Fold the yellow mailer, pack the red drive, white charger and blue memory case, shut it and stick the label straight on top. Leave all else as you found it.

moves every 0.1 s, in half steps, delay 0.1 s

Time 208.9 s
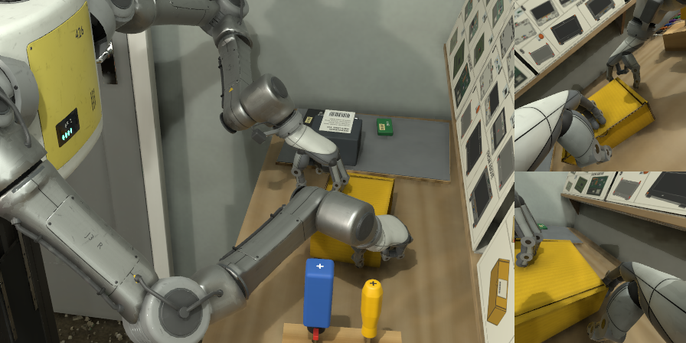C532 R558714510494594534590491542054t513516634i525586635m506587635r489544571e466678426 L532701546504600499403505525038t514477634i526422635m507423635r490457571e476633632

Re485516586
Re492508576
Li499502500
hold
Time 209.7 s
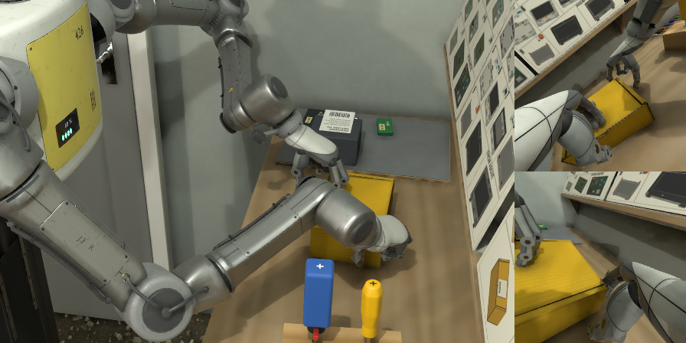C532 R558714510494594534590491542054t513516634i525586635m506587635r489544571e459684440 L532701546504600499403505525038t514477634i525423636m507422635r490457571e477633632

R511492495t501507500i500493500m500493500e533474505 L497490498t500495499i500502499m500502499
R516472491496496495500t502510500i500490500m500490500e548462482 L500472500502500501500t501482496i499508498m500509497r500499498
R515448486490492490500t502511500i500489500m500489500e563448461 L504456505502500504500t503470490i498514496m500515495r500500497
R508422484484486484500t502510500i500489500m500489500e574430444 L518454531503500509500t499503501i500499501m500499501r500500501
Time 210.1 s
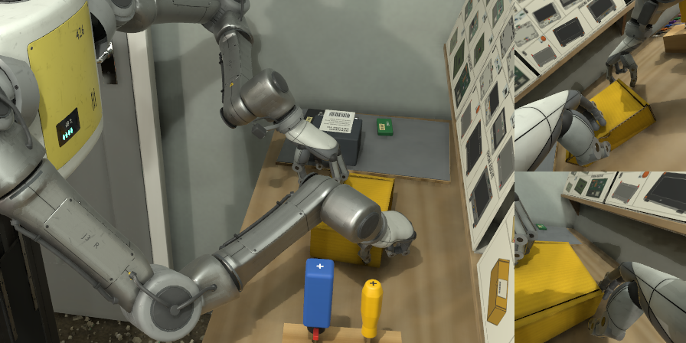C532 R560710509495595531589490544039t514523634i525578635m506579635r489544571e463682436 L532698546503600499403504525021t516466632i525429634m507428634r490456570e477631632

R498408484481480482500t501509500i500489500m500489500e578416439 L531460557503500514500t498509503i501496502m500496502
R485416490481476482500t501508500i500495500m500496500e564426456 L542464577505500518500t497517505m500493503
R473436496482472483500t500502500i500496500m500496500e546446478 L547466585507500519500
R461462505485466483500t500502500 L549464584507500519500
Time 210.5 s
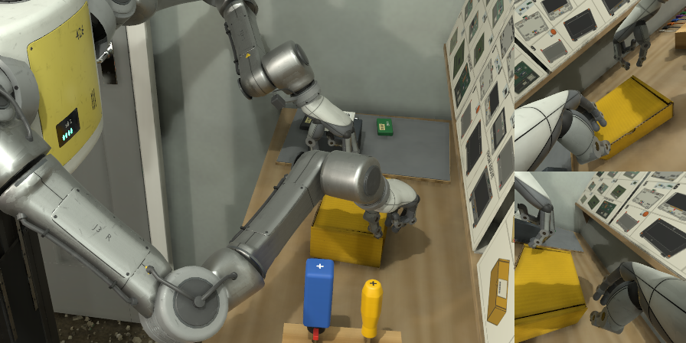C532 R560693506504598518581486557018t516534634i525567635m506568635r489544571e474670421 L539690559493600502404493525026t515470634i525428635m507427635r490457572e476616636

R451480508488464485500 L548464583504500519500
R444490511489462488500t501512497i499494498m500495498r500500498 L543468580504496519500
R443492512491462489500t500501500i501500500m500499500r500499500 L536474575503490517500
R445492513490462486500t500505499i500497499m500498499 L523484566501480513500
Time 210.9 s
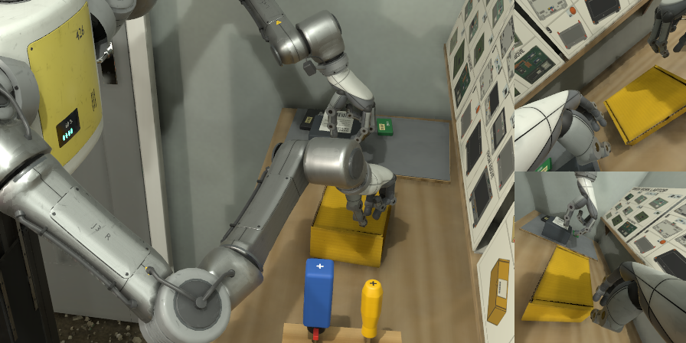C532 R551689508511599511562485577008t517539633i525563635m506564634r489544570e475666414 L548683577479598504405479523027t515471634i525427636m507427635r490457572e474602638

R445492513490462486500t499495502i501503501m500502501r500500501 L510494560498470511500
R446490512490462486500 L501500556496464509500
R445490513491462489500 L499502555496462509500
R446492512491462489500 L500502553496462509500e491484503
